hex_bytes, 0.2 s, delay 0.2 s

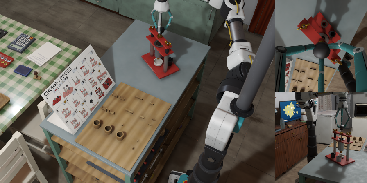R 127 1159 1375, 1 100 1, 75 0 -66, 39, tips 0 -25 198, 23 14 199, -22 13 199. Base. Camera 1461, 0 78 62, 100 0 0

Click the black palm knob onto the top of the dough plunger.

7F180483D800800800C99800800800800800800800800800800800800
